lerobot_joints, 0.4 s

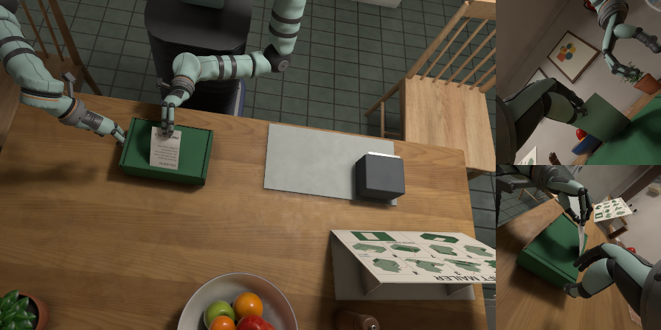R joints 56 55 -46 95 115 -75 -18, 508 -158 138, 0 1 -100, 19 98 1, 36, tips 12 15 104, 18 63 105, 3 64 105. L joints 22 10 -56 105 -56 -72 96, 473 -18 152, 88 -1 -47, -47 7 -88, 0, tips 12 -36 103, 17 -43 105, 1 -43 104. Torso joints 232. Base. Camera 849 133 977, -35 8 -93, -11 99 12
{"right_j1.pos": 56.0, "right_j2.pos": 55.2, "right_j3.pos": -46.0, "right_j4.pos": 94.8, "right_j5.pos": 114.9, "right_j6.pos": -75.1, "right_j7.pos": -18.4, "right_grip.pos": 45, "right_thumb_x.pos": 12.4, "right_thumb_y.pos": 14.9, "right_thumb_z.pos": 104.3, "right_index_x.pos": 17.9, "right_index_y.pos": 63.1, "right_index_z.pos": 105.4, "right_middle_x.pos": 3.3, "right_middle_y.pos": 63.8, "right_middle_z.pos": 104.9, "left_j1.pos": 22.0, "left_j2.pos": 9.5, "left_j3.pos": -55.7, "left_j4.pos": 105.5, "left_j5.pos": -55.8, "left_j6.pos": -72.4, "left_j7.pos": 95.6, "left_grip.pos": 0, "left_thumb_x.pos": 12.3, "left_thumb_y.pos": -35.7, "left_thumb_z.pos": 103.4, "left_index_x.pos": 17.4, "left_index_y.pos": -42.6, "left_index_z.pos": 105.3, "left_middle_x.pos": 1.3, "left_middle_y.pos": -42.8, "left_middle_z.pos": 104.0, "t1.pos": 232.5, "forward.pos": 0.0, "left.pos": 0.0, "turn_left.pos": 0.0}

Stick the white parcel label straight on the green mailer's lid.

{"right_j1.pos": 61.3, "right_j2.pos": 44.6, "right_j3.pos": -51.1, "right_j4.pos": 90.2, "right_j5.pos": 104.7, "right_j6.pos": -71.6, "right_j7.pos": -9.2, "right_grip.pos": 45, "right_thumb_x.pos": 12.4, "right_thumb_y.pos": 14.5, "right_thumb_z.pos": 104.5, "right_index_x.pos": 17.9, "right_index_y.pos": 63.3, "right_index_z.pos": 105.4, "right_middle_x.pos": 3.3, "right_middle_y.pos": 64.3, "right_middle_z.pos": 104.9, "left_j1.pos": 18.8, "left_j2.pos": 10.1, "left_j3.pos": -58.7, "left_j4.pos": 102.6, "left_j5.pos": -61.1, "left_j6.pos": -73.5, "left_j7.pos": 102.1, "left_grip.pos": 0, "left_thumb_x.pos": 13.6, "left_thumb_y.pos": -55.9, "left_thumb_z.pos": 93.4, "left_index_x.pos": 15.4, "left_index_y.pos": -22.6, "left_index_z.pos": 94.3, "left_middle_x.pos": 4.0, "left_middle_y.pos": -33.5, "left_middle_z.pos": 98.3, "t1.pos": 232.9, "forward.pos": 0.0, "left.pos": 0.0, "turn_left.pos": 0.0}
